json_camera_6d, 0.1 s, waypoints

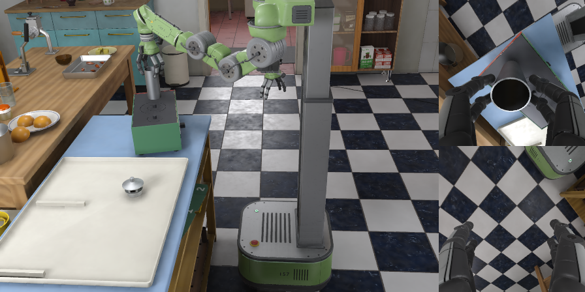R 302 -300 2608, 5 87 49, -77 35 -54, 126, tips 18 -74 147, 18 74 147, -18 74 147, -18 -74 147. L -304 -330 2085, 5 87 49, 79 27 -55, 57, tips 19 36 146, 18 -36 146, -18 -37 146, -18 36 146. Base. Camera 1756, -5 -87 -49
{"right": {"position": [0.302, -0.300, 2.608], "rotation": [0.640, 0.343, -0.688, -0.767, 0.348, -0.540], "gripper": 0.126, "thumb": [0.018, -0.074, 0.147], "index": [0.018, 0.074, 0.147], "middle": [-0.018, 0.074, 0.147], "ring": [-0.018, -0.074, 0.147]}, "left": {"position": [-0.304, -0.330, 2.085], "rotation": [0.611, -0.414, 0.674, 0.790, 0.266, -0.553], "gripper": 0.057, "thumb": [0.019, 0.036, 0.146], "index": [0.018, -0.036, 0.146], "middle": [-0.018, -0.037, 0.146], "ring": [-0.018, 0.036, 0.146]}, "base": [0.000, 0.000, 0.000]}

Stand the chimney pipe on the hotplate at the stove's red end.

{"right": {"position": [0.302, -0.300, 2.608], "rotation": [0.640, 0.344, -0.688, -0.767, 0.347, -0.540], "gripper": 0.126, "thumb": [0.018, -0.074, 0.147], "index": [0.018, 0.074, 0.147], "middle": [-0.018, 0.074, 0.147], "ring": [-0.018, -0.074, 0.147]}, "left": {"position": [-0.304, -0.331, 2.086], "rotation": [0.609, -0.422, 0.671, 0.792, 0.274, -0.546], "gripper": 0.072, "thumb": [0.019, 0.043, 0.147], "index": [0.018, -0.045, 0.146], "middle": [-0.018, -0.044, 0.146], "ring": [-0.018, 0.044, 0.147]}, "base": [0.000, 0.001, 0.000]}
